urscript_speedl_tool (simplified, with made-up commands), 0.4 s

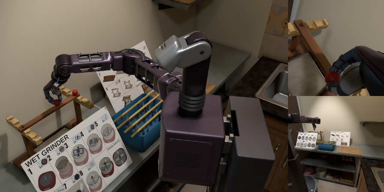R -364 770 988, 15 99 -2, -93 15 32, 18, tips 11 22 104, 19 51 105, 5 54 105, -9 36 47, -18 35 43. Base. Camera 1079, 0 60 80, 100 -1 0

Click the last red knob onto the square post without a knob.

speedl(in_tool([0.208, 0.123, -0.033, -0.05, -0.02, -0.23]), a=5)
rq_move(246)
set_thumb([0.000, 0.000, 0.000])
set_index([0.000, 0.000, 0.000])
set_middle([0.000, 0.000, 0.000])
set_ring([0.000, 0.000, 0.000])
set_little([0.000, 0.000, 0.000])
set_base([0.000, 0.000, 0.000])
